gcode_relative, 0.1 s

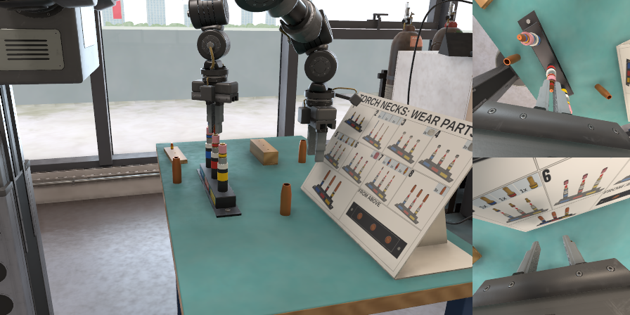R 641 -142 132, 0 0 -100, -9 -100 0, 45. L 420 -8 173, 1 0 -100, 76 -65 1, 9. Base. Camera 240 -972 414, 23 92 -31, 97 -24 1

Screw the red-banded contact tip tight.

T2 G91 G1 X0.0 Y0.0 Z0.0 A0.1 B0.0 C-11.8 S6.9
